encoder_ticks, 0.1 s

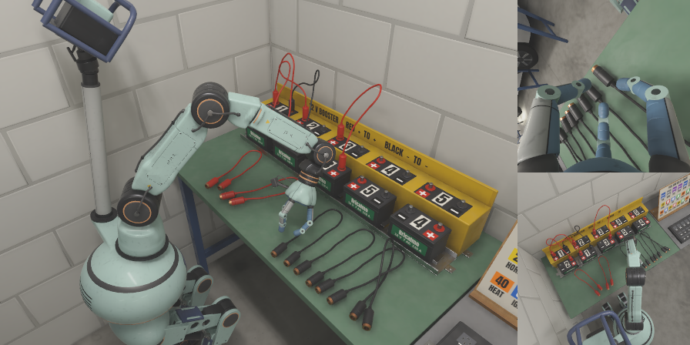R joints 32 25 91 -16 82 -35, 292 -299 74, -58 -8 -81, 80 12 -58, 43, tips 0 -30 147, 26 15 146, -25 14 146. Torso joints 126. Base. Camera -265 -962 949, 46 65 -61, 79 -61 -5
2417,2337,3085,1860,2977,1645,43,0,-30,147,26,15,146,-25,14,146,126,0,0,2048

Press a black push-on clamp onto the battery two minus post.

2416,2336,3086,1859,2975,1646,43,0,-30,146,26,15,146,-25,15,146,126,0,0,2048
